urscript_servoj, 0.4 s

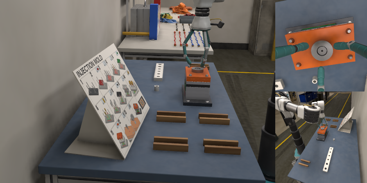R joints 82 43 -98 132 76 -84 64, 421 -94 158, 0 0 -100, 90 44 0, 59, tips 0 -36 199, 31 18 199, -31 18 199. Torso joints 473. Base. Camera 1152 1203 532, -31 -89 -33, -95 32 1
servoj([1.4305, 0.7564, -1.7124, 2.3078, 1.3250, -1.4675, 1.1211])
rq_move(169)
set_thumb([0.000, -0.036, 0.199])
set_index([0.031, 0.018, 0.199])
set_middle([-0.031, 0.018, 0.199])
set_torso([0.473])
set_base([0.000, 0.000, 0.0000])

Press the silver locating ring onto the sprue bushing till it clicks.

servoj([1.5588, 0.7284, -1.6063, 2.4497, 1.5263, -1.5584, 1.2706])
set_thumb([0.000, -0.035, 0.199])
set_base([0.000, 0.000, -0.0001])
